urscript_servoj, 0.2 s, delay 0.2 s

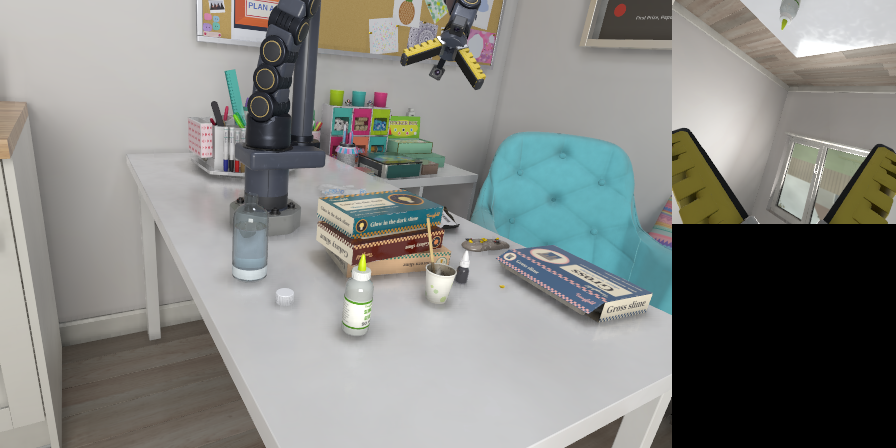R joints -43 6 -13 23 -24 27 -87, 334 172 375, 45 -61 -65, 67 72 -21, 88. Camera 947 -376 385, -80 49 -35, 49 87 9
servoj([-0.7463, 0.1108, -0.2281, 0.3966, -0.4156, 0.4741, -1.5181])
rq_move(0)

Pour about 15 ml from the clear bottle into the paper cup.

servoj([-0.7718, 0.1090, -0.1746, 0.4053, -0.5134, 0.4677, -1.4769])
